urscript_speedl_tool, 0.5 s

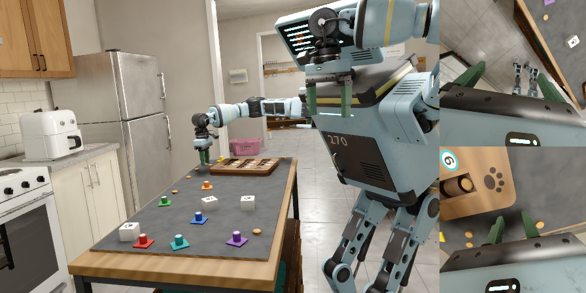R -106 360 1566, 1 100 0, -40 1 -91, 38. L 265 88 818, 0 100 0, -39 0 92, 110. Base. Camera 1275, -2 18 98, 100 10 0

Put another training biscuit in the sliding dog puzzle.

speedl(in_tool([-0.115, 0.116, 0.004, 0.00, 0.00, 0.00]), a=5) # right
rq_move(167) # right
speedl(in_tool([0.000, 0.000, 0.000, 0.00, 0.00, 0.00]), a=5) # left
rq_move(0) # left
set_base([0.000, 0.000, 0.000])
